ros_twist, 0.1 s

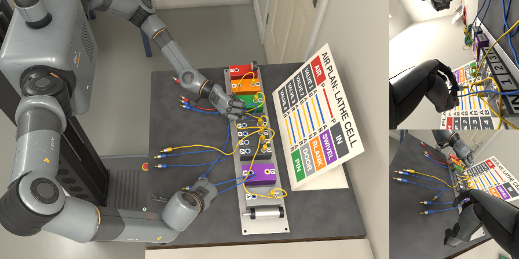R 438 -347 119, 0 -1 -100, 57 82 -1, 39, tips 17 9 116, 27 84 117, 6 44 75, -13 40 67. L 606 -39 140, 92 -3 -40, -12 93 -34, 1, tips 15 -32 109, 24 -54 111, 6 -45 63, -14 -43 56. Base. Camera 451 -737 1137, -2 54 -84, 100 -4 -5

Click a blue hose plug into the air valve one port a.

right_twist: {linear: {x: 0.000, y: 0.000, z: 0.000}, angular: {x: 0.00, y: 0.00, z: 0.00}}
right_gripper: {position: 0.039}
right_thumb: {thumb_x: 0.000, thumb_y: 0.000, thumb_z: 0.000}
right_index: {index_x: 0.000, index_y: 0.000, index_z: 0.000}
right_middle: {middle_x: 0.000, middle_y: 0.000, middle_z: 0.000}
right_ring: {ring_x: 0.000, ring_y: 0.000, ring_z: 0.000}
left_twist: {linear: {x: 0.017, y: 0.007, z: -0.077}, angular: {x: 0.00, y: 0.00, z: 0.00}}
left_gripper: {position: 0.000}
left_thumb: {thumb_x: 0.000, thumb_y: 0.000, thumb_z: 0.000}
left_index: {index_x: 0.000, index_y: 0.000, index_z: 0.000}
left_middle: {middle_x: 0.000, middle_y: 0.000, middle_z: 0.000}
left_ring: {ring_x: 0.000, ring_y: 0.000, ring_z: 0.000}
cmd_vel: {linear: {x: 0.000, y: 0.000}, angular: {z: 0.00}}
